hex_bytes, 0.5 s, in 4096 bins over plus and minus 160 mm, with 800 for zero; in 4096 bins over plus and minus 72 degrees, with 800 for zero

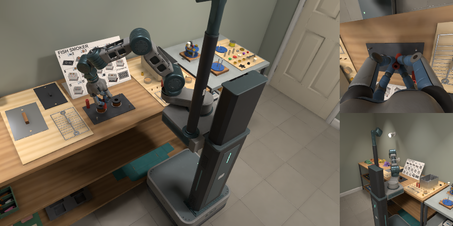R -286 936 1067, 21 97 13, -96 17 22, 13, tips 0 -16 156, 16 0 157, 0 16 157, -16 0 157. Base. Camera 1063, 6 68 73, 100 -9 0

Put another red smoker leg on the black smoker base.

A3897088780380B81BFFF8008008008008008007FA7F17F2800800800800800800
